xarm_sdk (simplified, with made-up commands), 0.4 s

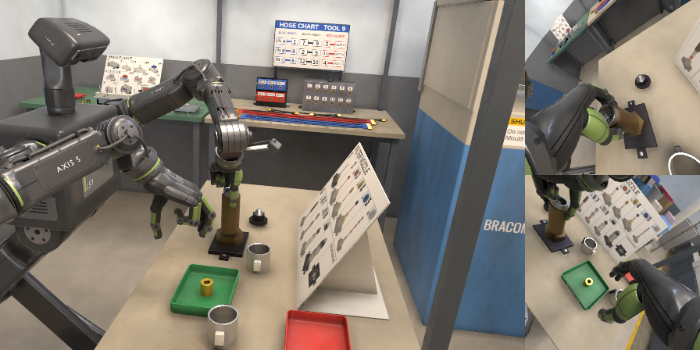R 375 -230 177, 0 0 -100, 92 38 0, 69, tips 15 5 124, 24 88 125, 7 89 125, -10 40 66, -21 39 60. L 431 40 133, 0 0 -100, 26 -97 0, 42, tips 16 -18 124, 24 -74 125, 7 -75 125, -10 -43 56, -22 -42 51. Base. Camera 581 -942 572, -7 94 -35, 99 10 6
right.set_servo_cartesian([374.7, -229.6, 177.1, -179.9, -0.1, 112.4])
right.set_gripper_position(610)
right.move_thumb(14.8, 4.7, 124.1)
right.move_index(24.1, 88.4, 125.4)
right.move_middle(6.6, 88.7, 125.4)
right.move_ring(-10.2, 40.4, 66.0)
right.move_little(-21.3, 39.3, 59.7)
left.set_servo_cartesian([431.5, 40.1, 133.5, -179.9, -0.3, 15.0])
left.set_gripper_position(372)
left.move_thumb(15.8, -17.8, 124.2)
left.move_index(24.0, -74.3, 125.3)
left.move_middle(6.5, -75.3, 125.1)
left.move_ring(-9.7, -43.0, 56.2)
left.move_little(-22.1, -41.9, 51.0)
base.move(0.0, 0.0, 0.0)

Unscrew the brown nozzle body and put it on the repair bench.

right.set_servo_cartesian([374.4, -229.8, 177.1, -180.0, -0.1, 112.4])
right.set_gripper_position(607)
right.move_thumb(14.7, 4.6, 124.0)
right.move_index(24.1, 88.9, 125.4)
right.move_middle(6.6, 89.2, 125.3)
right.move_ring(-10.4, 40.0, 65.5)
right.move_little(-20.9, 39.7, 59.1)
left.set_servo_cartesian([429.3, 38.7, 132.9, -179.8, -0.2, 5.2])
left.set_gripper_position(488)
left.move_thumb(15.2, -11.1, 124.3)
left.move_index(23.6, -82.1, 125.6)
left.move_middle(6.5, -82.0, 125.2)
left.move_ring(-9.8, -42.5, 57.7)
left.move_little(-21.5, -40.9, 53.0)
base.move(0.0, -0.1, 0.0)
